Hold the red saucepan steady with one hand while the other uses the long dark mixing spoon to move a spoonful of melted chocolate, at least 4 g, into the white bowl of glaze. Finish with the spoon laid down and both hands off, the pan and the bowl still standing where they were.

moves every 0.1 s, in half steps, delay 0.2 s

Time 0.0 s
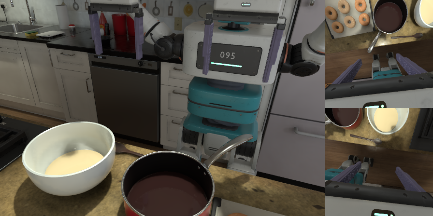C529 R469552426500600500406500534128e455504498 L546551382500600500406500535128e620497392

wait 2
R497500502500504500500
R491500505499508498500
R485502511496512498500
R480504514495516496500
R475504517495520496500
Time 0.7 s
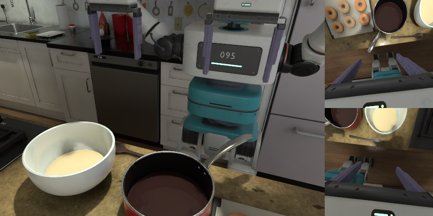C529 R467553428501600499408502540128e454506500 L546551382500600500406500535128e620497392

R472506520497526495500e493522532
R470512524496528493500e493526536
R470516524495530491500e487536537
R470520524496534489500e483542535
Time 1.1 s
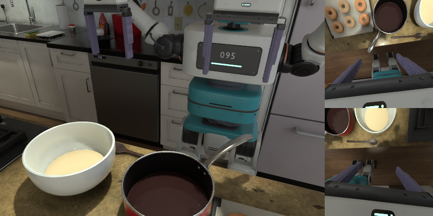C529 R461554432505600495417507556128e452512506 L546551382500600500406500535128e620497392

R470524524497536486500e482548533
R473530522496534484500
R478536517497534483500
R485540513501534481500
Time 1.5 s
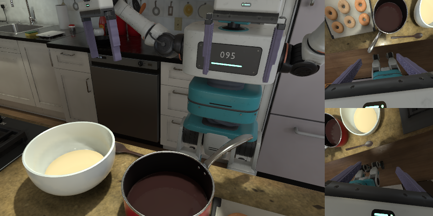C529 R455560437514598488436518574128e447523514 L546551382500600500406500535128e620497392

R492544507502532480500e477564508
R499546498505530481500e474568499
R504548491505526481500e472572488
R514548485508522482500e472572479
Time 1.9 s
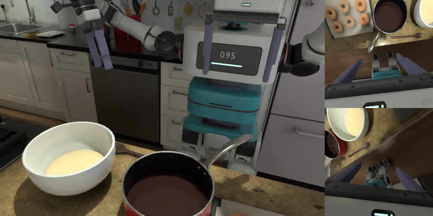C529 R453569438525596484459525588128e442538516 L546551382500600500406500535128e620497392

R522546478509520483500e473562465
R529542470511518487500e472556456
R535538464513514490500e474550443
R538532462515510494500e477542435
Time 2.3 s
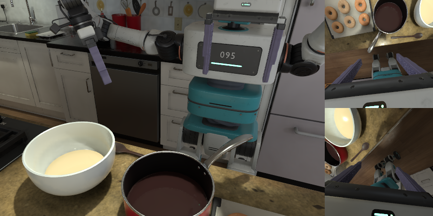C529 R458579434535593486477523595128e436552510 L546551382500600500406500535128e620497392

R541526463515510498500e481530430 Le500498500
R543522462514508504500e485516430 Le500502500
R541516463514506508500e488502426 Le500504500
R539512464514508513500e492492426 Le502502499
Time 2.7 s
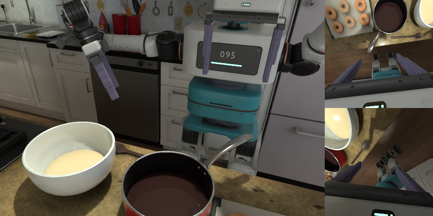C529 R466585425535593494485513598128e432559494 L546552382500600500406500535128e620497392

R535506468513508518500e496482429 Le500500500
R531504473510508522500e502470435
R526502476509508525500e504468438
R519498477506510527500e508460442
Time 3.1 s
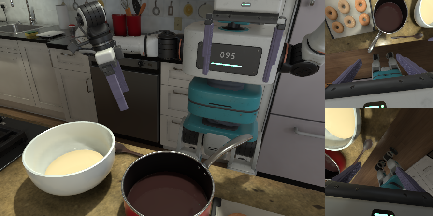C529 R474587418522597502490501599128e431555478 L546551382500600500406500535128e620497392

R511496480504510528500e511458450
R507494484503510529500e514456455
R502492487501512530500e516452463
R498490489500512528500e517452469
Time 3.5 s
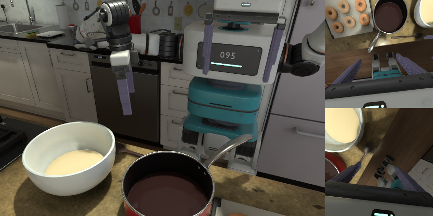C529 R477586414502600505498495600128e433546466 L546551382500600500406500535128e620497392

R496490489499510526500e517454474
R493490492497510523500e519458480
R492488493498510520500e517464486
R493490495497508518500e515470487
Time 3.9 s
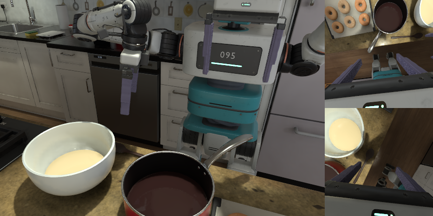C529 R476584412482598505508496600128e437535460 L546551382500600500406500535128e620497392

R494492497497506515500e513474490
R495492499497506511500e509480495
R496494498499504505500e507488496
R499498498499502503500
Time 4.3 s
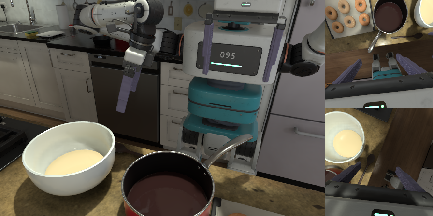C529 R475582411471595504514500599128e440530458 L546551382500600500406500535128e620497392

hold
hold
R514504488500504500460e511486487 L509510499500510500460
R530508471500508500460e527468471 L522522499500522500460
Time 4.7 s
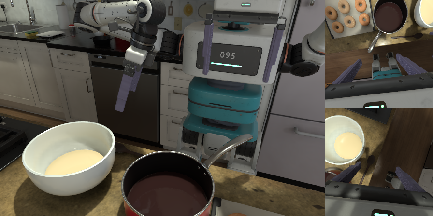C529 R475582411469595504514500599128e440529458 L546551382500600500406500535128e620497392

R554514449500514500460e552444450 L541538495500536500460
R574520432500520500500e580426434 L554552494500550500500
R583524423500524500500e592440420 L563562494500558500500
R582530421497524499460e585478415 L563562494502558499460
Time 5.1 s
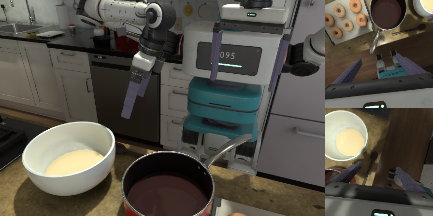C529 R485585401470595509525499597110e452518447 L554559381500600499419500558105e629501387

R567550436497520499460e563510425 L553554495502552499472
R547570457499514498460e540526440 L539542496500540500500
R524586477499508498460e516534459 L524524498500524500500
R509594492497502499469e500538472 L512510500500510500500
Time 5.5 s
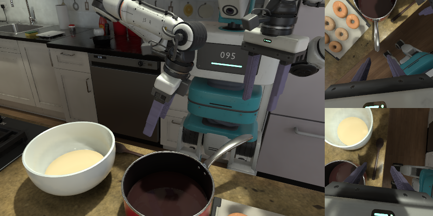C529 R500595387471595513540499592065e467517430 L566571380500600500447500585060e641510382

R502586499e495536480
R500566500e496530484
R500542500499500498500e497518490
R500524500
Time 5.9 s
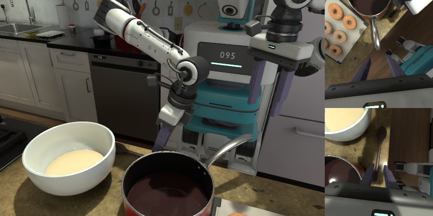C529 R501613386471595513541500591034e467525425 L567573380499600500451500587060e643511382

L500500500
hold
hold
hold
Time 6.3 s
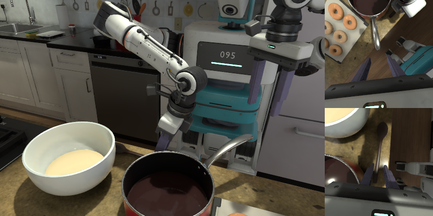C529 R501616386472595512541500591034e467526424 L567572380500600500450500587060e643511382

R500500500
R499504498
R498510497
R500512496
R500510496
R500510496
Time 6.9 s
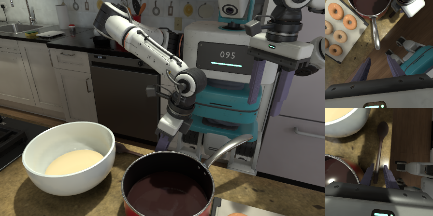C529 R501618385472595512541500591034e467527423 L567572380500600500450500587060e643511382

R498510497
R499510498
R500512500
R500512500
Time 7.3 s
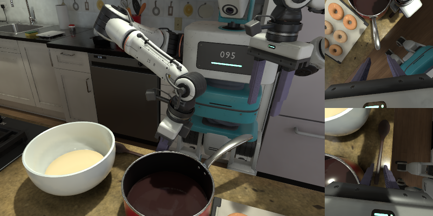C529 R500620385472595512541500591034e467528423 L567572380500600500450500587060e643511382

R500512500
R500510500
R500500500
hold
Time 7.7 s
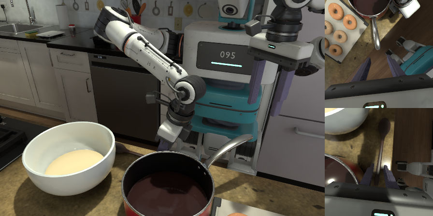C529 R500622385472595512541500591034e467529422 L567572380500600500450500587060e643511382

hold
hold
hold
hold
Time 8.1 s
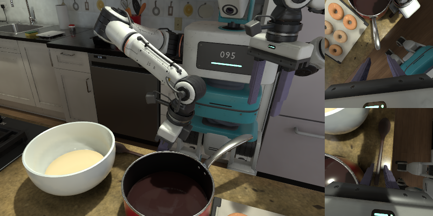C529 R500622384472595512541500591034e467529422 L567572380500600500450500587060e643511382

R500500500500502500466
R500498500
hold
hold
hold
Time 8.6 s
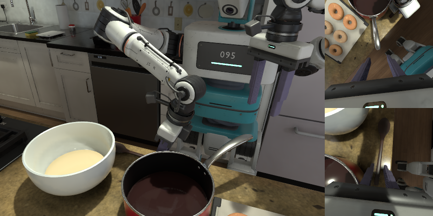C529 R500621385472595513542500591016e467529422 L567572380500600500450500587060e643511382

hold
hold
R500482500
R498462501
R497432502500498500500
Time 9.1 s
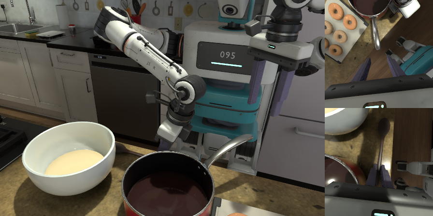C529 R500620385472595513542500591015e467529423 L567572380500600500450500587060e643511382

R492408502502496499500
R481394506500490500500
R468392512501484502500e484452548
R464404514503474501500
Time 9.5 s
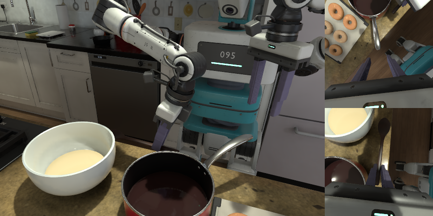C529 R498601385472595511538500593015e464521429 L567572380500600500450500587060e643511382

R467420507503462498500
R476450498505446497500
R486474492507434496500
R495488487509426495500e482510513 L494506497
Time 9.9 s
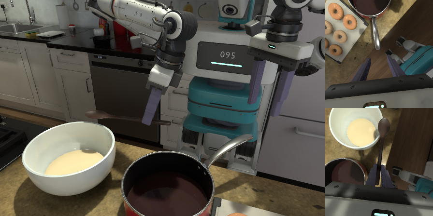C529 R491584387471596504509498600015e459516438 L567572380500600500450500587060e643511382

R499492482509422495500e481512511 L486512492
R499494482508422493500e479516512 L476522486
R500496484509424492500e477518513 L467530479
R501496486508422493500e478520510 L462534478
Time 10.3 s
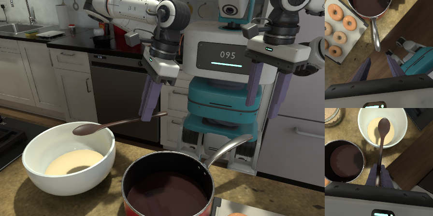C529 R491582383476597495453493588015e455519441 L564575379500600500450500587060e640512380

R501494486508422493500e480520509 L461534476
R500494488509422495500e482520508 L462532478500500500500
R502494487509422495500e484522504 L466530480
R502494487508422493500e487522501 L473524485
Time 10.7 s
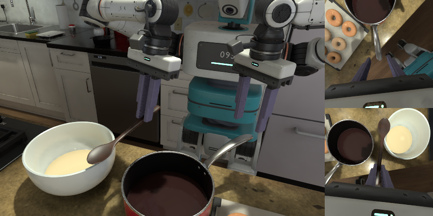C529 R491581380486598490412492547015e450523443 L556582374500600500450500587060e631514377

R502494487508422493500e490520499 L482514489
R500494488508424493500e493518495 L493506495
R499494491506428494500e496516493
R501496495504444495500
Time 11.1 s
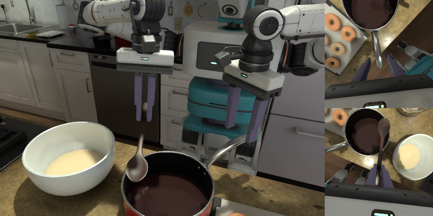C529 R491579378498600491401497490015e448528443 L552586371500600500450500587060e627515375

R501496495503460498500
R501498497502478499500
hold
hold
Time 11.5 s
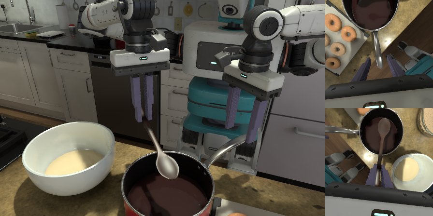C529 R491579377503600494409500459015e448530441 L552586371500600500450500587060e627515375

hold
L500512500
L500524500
L500540500
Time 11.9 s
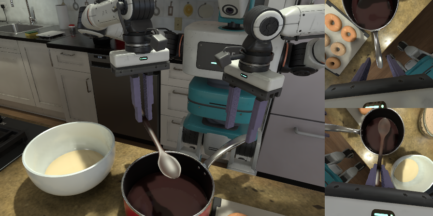C529 R491579377503600494409500459015e448530441 L552588371500600500451500587060e627516375

L501548502500500500460
L500542500500500500460
L500530500500500500460
L500516500
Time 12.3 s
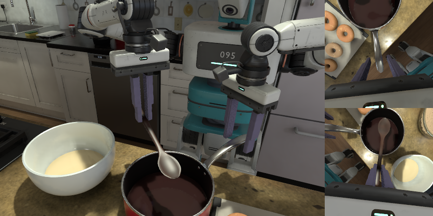C529 R491579377503600494409500459015e448530441 L552597371500600500450500587060e627519373

hold
L500500500500500500460
L500500500500500500474
hold
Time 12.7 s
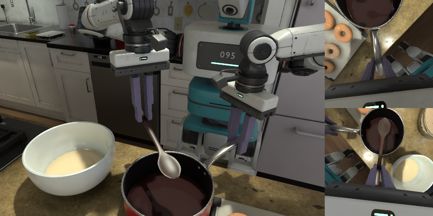C529 R491579377503600494409500459015e448530441 L552598371500600500450500587026e627520372

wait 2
R501504497506500503500
R501508495516500507500
R506516490525500511500
R509520488530500515500e562484439
R510524485531500517500e574480439
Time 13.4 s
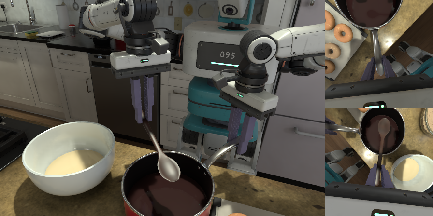C529 R491580376499600502409500459015e454529434 L552598371500600500450500587026e627520372

R509524483527498515500e576486443
R506530487522498510500e560496456
R504534491514500508500e541498472
R501538495507500505500e527500482
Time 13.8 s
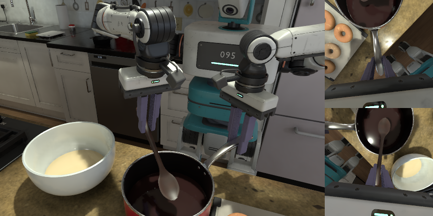C529 R493585373489596524409500458015e469526422 L552598371500600500450500587026e626520372

R503536494504500502500e515506489
R505528488497500499500e501510495
R507522484491500496500e493508500
R509518483489500493500e490504503
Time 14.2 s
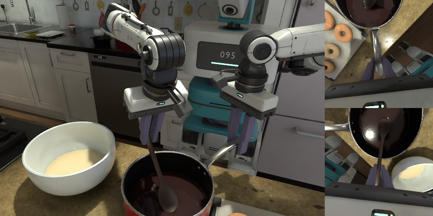C529 R494593371485594530409499458015e473528419 L552598371500600500450500587026e627520372

R510516481490500494500
R507512484491500496500
hold
R499500498
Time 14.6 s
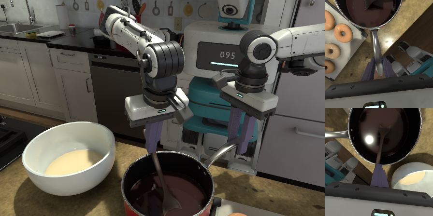C529 R496597367489597523409499458000e471529420 L552598371500600500450500587026e627520372

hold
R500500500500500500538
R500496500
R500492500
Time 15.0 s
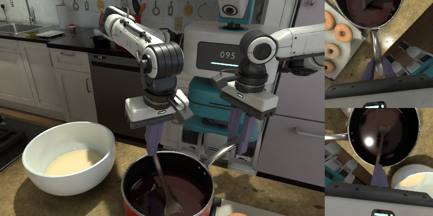C529 R496597367490597521409499458000e471529420 L552598371500600500450500587026e627520372

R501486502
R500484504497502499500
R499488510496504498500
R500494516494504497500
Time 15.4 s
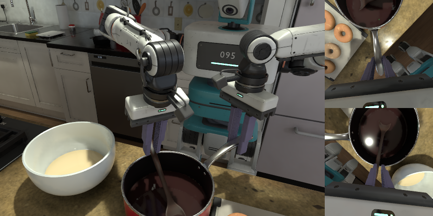C529 R496595367490597521409499459037e470527421 L552598371500600500450500587026e627520372

R499498519494504497500
R499500519494504497500
R498510517496504498500
R497518515499502498500
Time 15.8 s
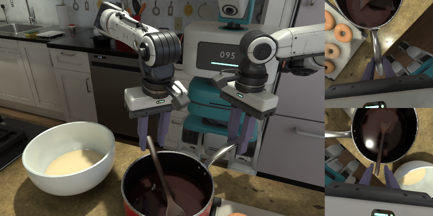C529 R496594370492598517408499461038e465526426 L552598371500600500450500587026e627520372

R495520512
R498516508
R499508505
R498502501
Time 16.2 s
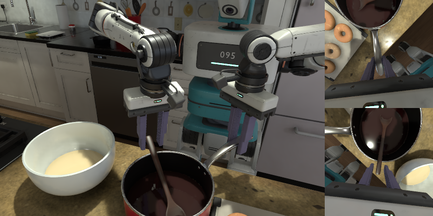C529 R495598373494599515407500463038e462527428 L552598371500600500450500587026e627520372

hold
hold
R502504499500500500462
R502506496
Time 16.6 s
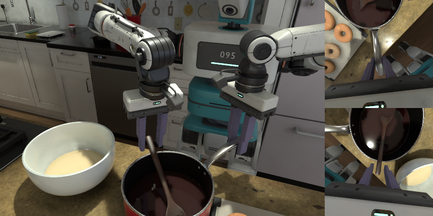C529 R495598374494599516407500463038e461527428 L552598371500600500450500587026e627520372

R502504496
hold
hold
hold
